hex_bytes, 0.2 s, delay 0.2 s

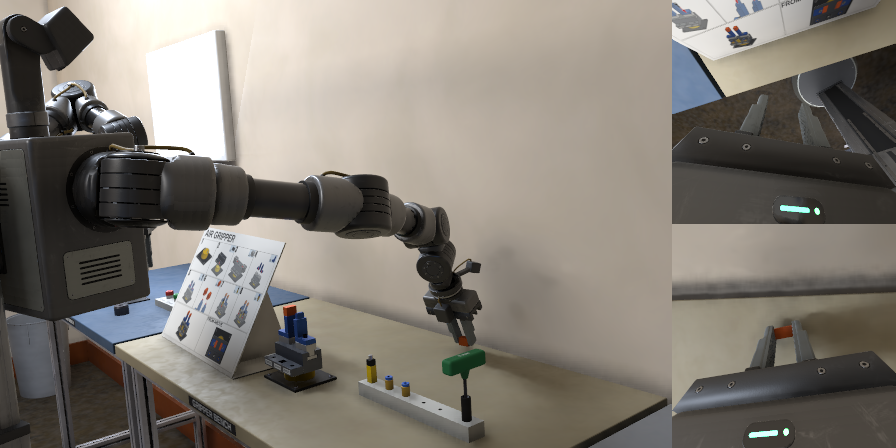R 246 470 1464, 29 91 31, 73 0 -69, 24. L -446 273 1533, 0 100 0, 9 0 -100, 44. Base. Camera 500, -1 14 99, 100 7 0

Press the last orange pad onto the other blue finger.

6A76BD5CA8FC8095C3FFF8008008008008008009A6800800800
